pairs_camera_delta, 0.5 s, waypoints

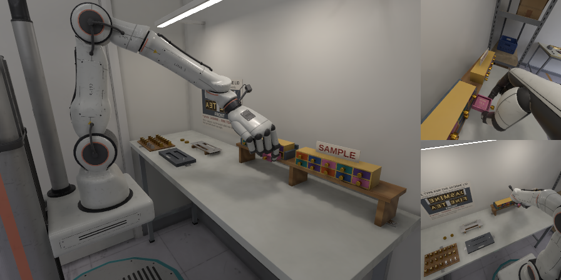R 200 50 836, 35 83 43, 51 22 -83, 20, tips 22 38 176, 22 94 178, 9 64 89, -14 61 79, -31 60 72. Base. Camera 405, -4 -96 -28

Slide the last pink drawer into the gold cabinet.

position x=+10 y=-2 z=+5 rotation rx=+0.0 ry=-0.1 rz=+0.0 grip=-15 thumb thumb_x=+2 thumb_y=+17 thumb_z=-4 index index_x=+2 index_y=-15 index_z=-4 middle middle_x=+0 middle_y=+0 middle_z=+0 ring ring_x=+0 ring_y=+0 ring_z=+0 little little_x=+1 little_y=-1 little_z=+1
